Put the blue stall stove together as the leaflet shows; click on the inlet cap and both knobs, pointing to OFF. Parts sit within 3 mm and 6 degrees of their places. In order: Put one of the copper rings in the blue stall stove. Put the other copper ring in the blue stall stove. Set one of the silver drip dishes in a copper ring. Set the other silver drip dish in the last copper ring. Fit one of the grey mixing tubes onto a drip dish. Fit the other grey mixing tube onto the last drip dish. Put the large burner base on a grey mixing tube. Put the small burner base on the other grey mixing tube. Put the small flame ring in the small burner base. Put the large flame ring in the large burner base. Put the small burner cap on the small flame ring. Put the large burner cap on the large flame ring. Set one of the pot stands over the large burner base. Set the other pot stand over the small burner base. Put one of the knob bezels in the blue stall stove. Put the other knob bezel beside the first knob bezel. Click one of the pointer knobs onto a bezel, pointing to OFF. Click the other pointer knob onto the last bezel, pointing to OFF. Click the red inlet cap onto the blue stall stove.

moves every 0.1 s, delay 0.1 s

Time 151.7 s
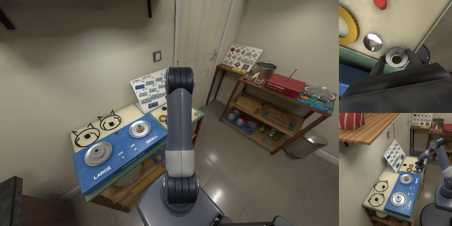C545 R505679388500600499599500488062e506549342

R500499500500500500500
hold
R500495499
R498486499500499500500
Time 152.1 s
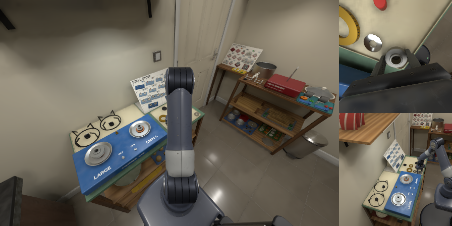C545 R505679388500600499599500488056e506549342

R492473498500497500500
R482461495500494500500
R472456493500491500500
R463457492499489500500
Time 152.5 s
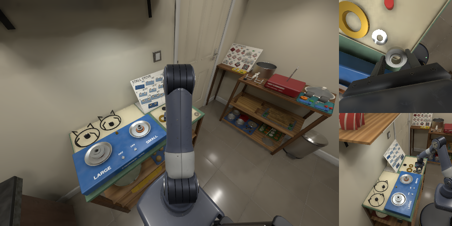C545 R499666387501600500600499494056e502541331

R454464491499486500500
R449476490500484501500
R445483489500483501500
R444484489499482500500
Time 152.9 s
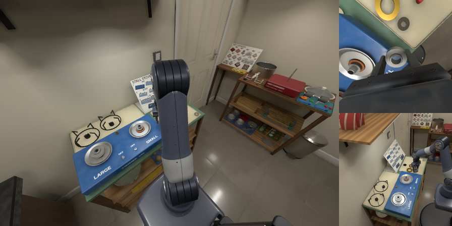C545 R479652383501600500599499516056e494537322

R447486490499483500500
R453489491500485501500
R461495492500487501500
R466502493500489501500
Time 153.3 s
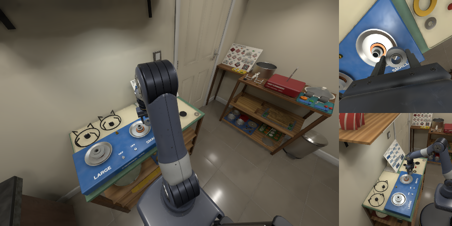C545 R457647379501600500592499540056e486537320

R473508495500492500500
R479509496500493500500
R486507497
R494502498500498501500
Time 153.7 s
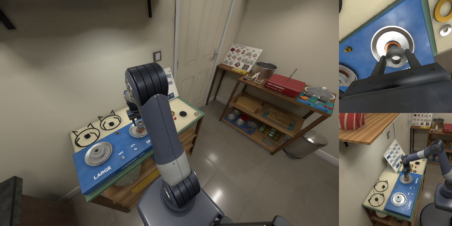C545 R446651377501600499586499551056e481540321

hold
R501499500
hold
R501501500
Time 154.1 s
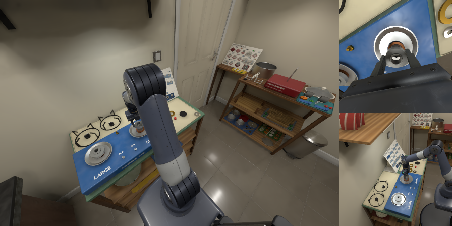C545 R445651377501600499586500551056e481540321

R501503500
R501504500
R501505500
R501505500
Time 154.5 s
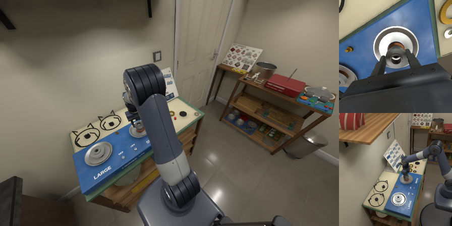C545 R445652377501600499586500551056e480540322

R500505500
R500505499
R501505499
R501505499
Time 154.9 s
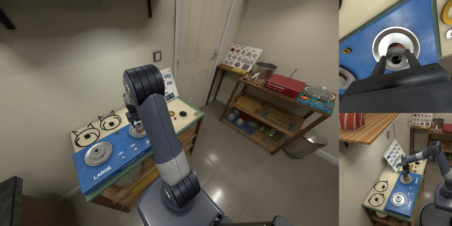C545 R445655377501600499586500551056e480541323

R501505500
R501505500
R501504500
R501503499
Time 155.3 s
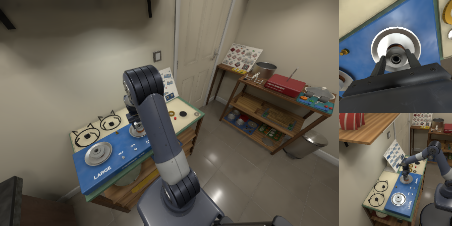C545 R445658377501600499586500551056e479542325

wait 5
R501500500
hold
hold
R501501500500500500514
hold
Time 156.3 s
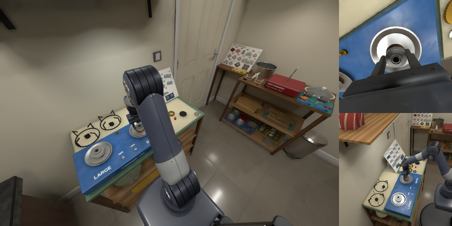C544 R445658377501600499586500551056e479542325

hold
hold
R501493500
R501483500
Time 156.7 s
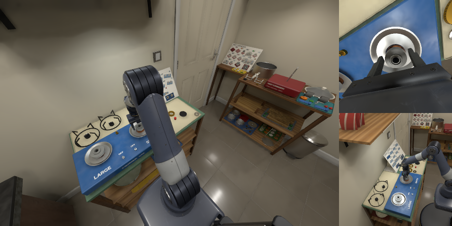C545 R445658377501600499586500551070e479542325

R507476505500502500500
R516476514500505500500
R526484525500508500500
R538496535500510500500
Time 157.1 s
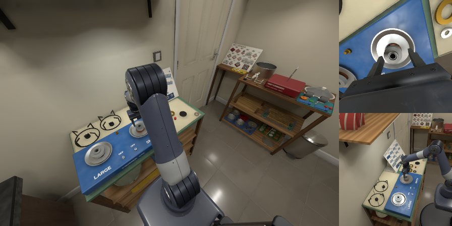C544 R449649382500600500588500547070e484540324

R545508541500512500500
R546516543500513500500
R545521542501513500500
R545522542501513499500
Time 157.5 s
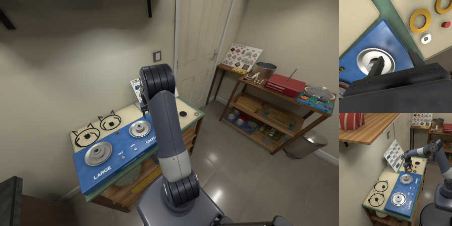C545 R468653399500600499595500530070e490546336

R546522542501513499500
R545522542501513500500
R544522541501513500500
R542521540501512500500
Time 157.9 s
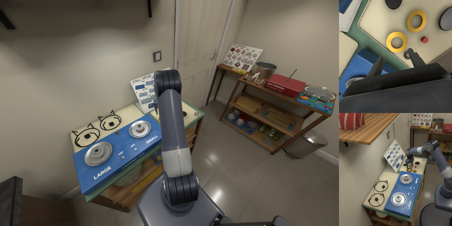C545 R488663418500600499599500511070e499558350

R535517533501510500500
R526513524500508500500
R514506513
R506502505501501499500
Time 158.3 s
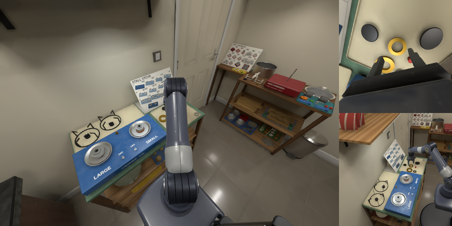C545 R501670430500600499600500497070e504569358

hold
hold
hold
hold
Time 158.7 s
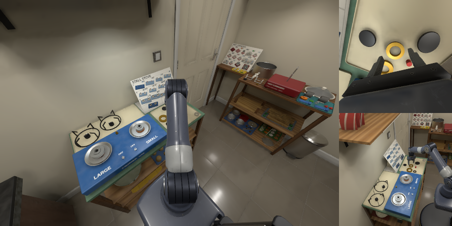C545 R502670431501600500600499497070e504569358

hold
R499498499
hold
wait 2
R500510498
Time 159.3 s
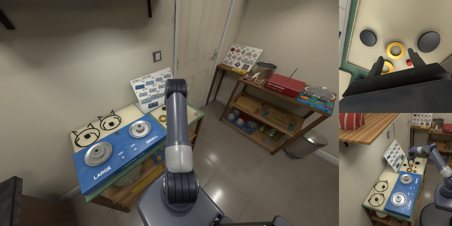C545 R502670431501600500600499497070e504569358

R500520498
R500523498
R500520499
R501512499
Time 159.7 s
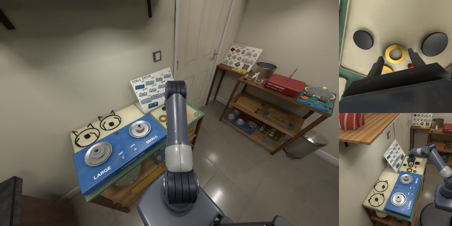C545 R502679431501600499600499497070e504573361

R501504499
hold
hold
R500499499500501500478
hold
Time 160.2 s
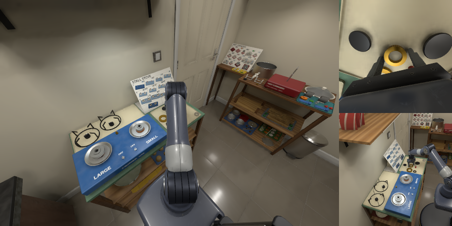C545 R502680431501600500600499497070e504574361

hold
hold
R499497499
R498489497500499501500
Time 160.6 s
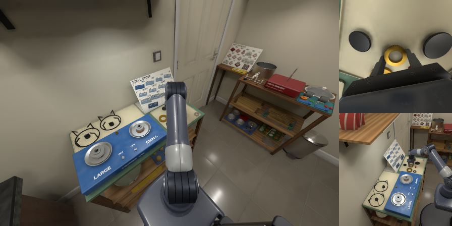C545 R502680431501600499600499496058e504573361

R494479493500498500500
R483471483500494500500
R471467472500490500500
R464468463500488500500
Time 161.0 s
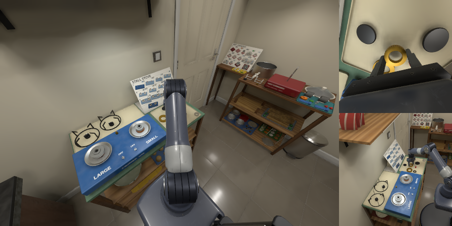C545 R496671426500600500600500503058e500563354

R459471459500486500500
R458473458500486500500
R458474458499486500500
R458475457499486500500
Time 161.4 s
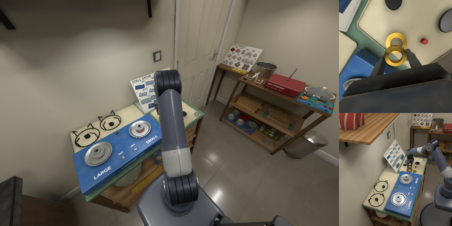C545 R479659409501600501597499523058e493549340

R457477457499485500500
R457479457500485500500
R458482458500486501500
R461491461499487501500
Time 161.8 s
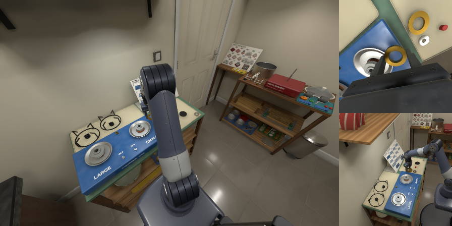C545 R460649390501600501590499544058e486540325

R467502467499489500500
R474508475500491500500
R483508483500494500500
R492504491
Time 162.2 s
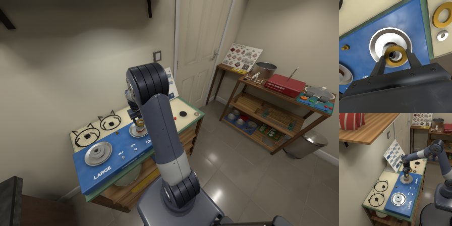C544 R447650378501600501582499557058e481539321

R498501497
R500499500500500501500
R501499500
hold
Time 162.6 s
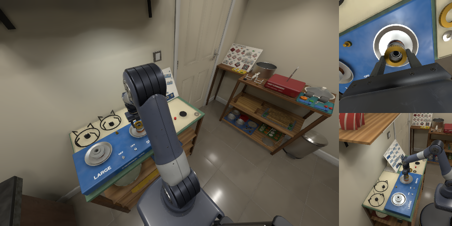C545 R445651376501600500581499558058e481539321

hold
R501501500
R501503500
R502504500
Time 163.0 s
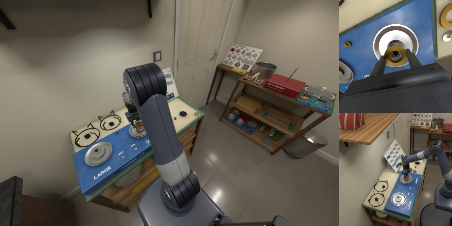C545 R445652376500600500581500558058e481539321

R502504500
R501504500
R500504499
R500503499
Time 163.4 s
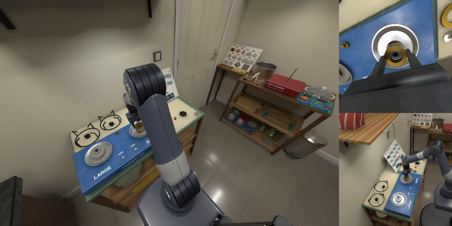C545 R446654376500600500581500558058e480540322

R501503500
hold
hold
hold
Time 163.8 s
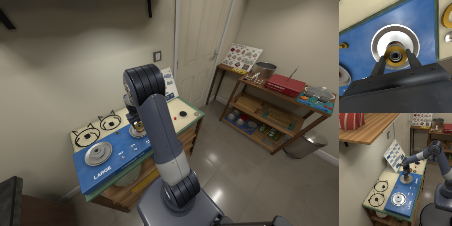C544 R446655376500600500581499558058e480540322

R501500499500500500530
hold
hold
R500500500
hold
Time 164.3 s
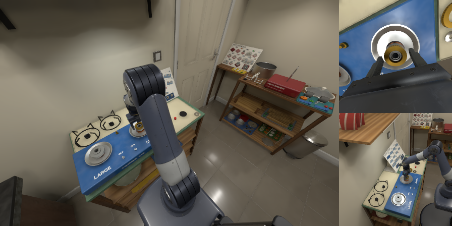C545 R446655376501600500581499558083e480540322

hold
R502494501
R504484502500502500500
R507479506500505500500
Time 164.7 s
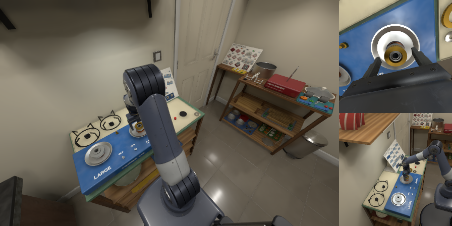C545 R446653377501600500581499558088e481539321

R512481511500508500500
R520487520500514500500
R531493531500522500500
R539503539500528500500
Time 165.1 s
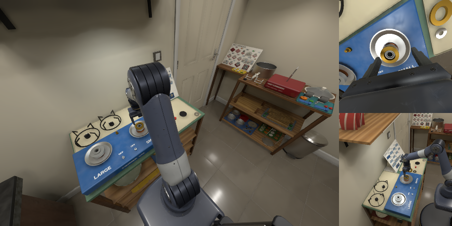C544 R453646384501600500590499543088e486539324

R541513542500530500500
R541522541500530500500
R540528541500529500500
R537532538500527500500
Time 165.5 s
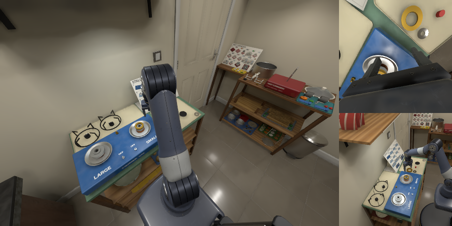C545 R470653402500600499600500499088e491547338

R533536533501524500500
R526534526501519500500
R518525517501513499500
R510514509501507499500
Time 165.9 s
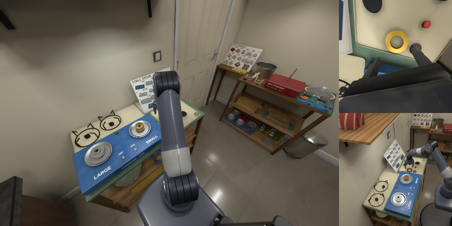C545 R483668415500600499594500467088e495558349

R504505504
hold
hold
hold
R500509498
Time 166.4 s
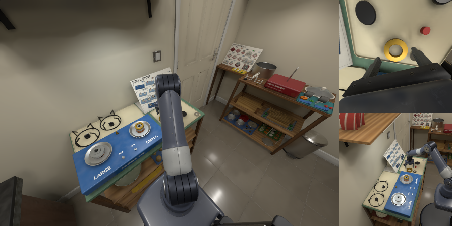C545 R485670417501600500593499463088e495559351

R500519498
R500523499
R500520499
R500511499
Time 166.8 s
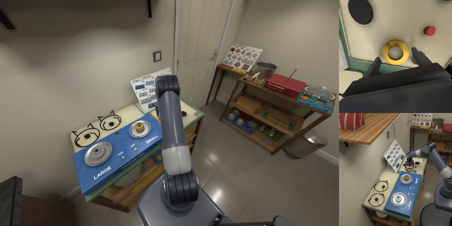C545 R485678416501600500593499463088e495564354

hold
hold
R500499499500500501478
hold
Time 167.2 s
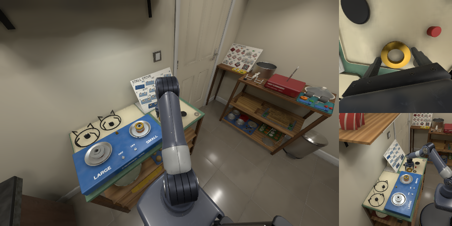C545 R484680416501600500593499463087e495564354

hold
hold
R500498499
R499489498
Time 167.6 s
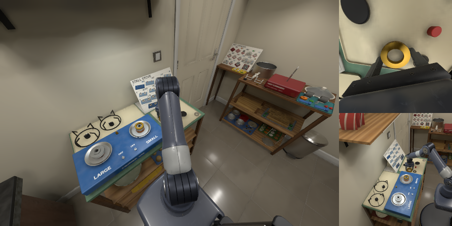C545 R484680416500600499593500463077e495564354

R497478496500499500500
R490464489500497500500
R482454482500494500500
R474452475500492500500
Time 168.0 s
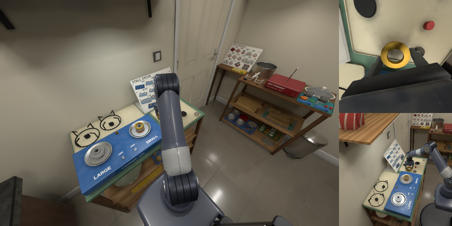C545 R480666412500600500595500468077e493555346

R468455470500490500500
R464462465500489500500
R460469462500488500500
R458477460499487500500
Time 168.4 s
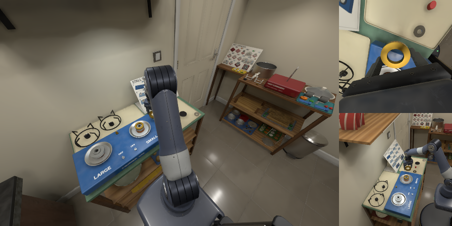C545 R464650398500600500599500483077e488543332

R457483459499486500500
R455491458500486500500
R454497457500486500500
R454500456499485500500
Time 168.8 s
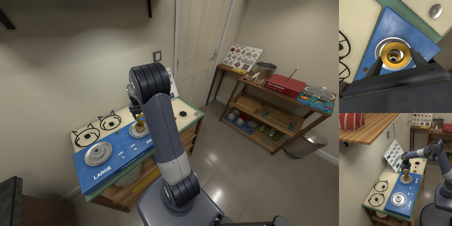C545 R445645380501600500600499504077e482539321

R455501457499485501500
R456501458500486501500
R454500457500486500500
R455500458500486500500
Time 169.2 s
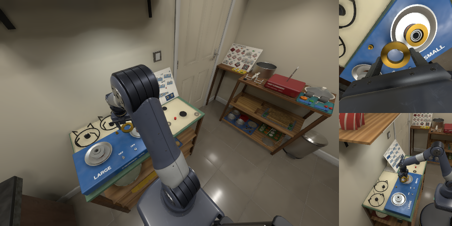C544 R425646362501600500596499526077e474538313

R455501458499486501500
R456501458499486501500
R457501459500486500500
R459504461500487500500
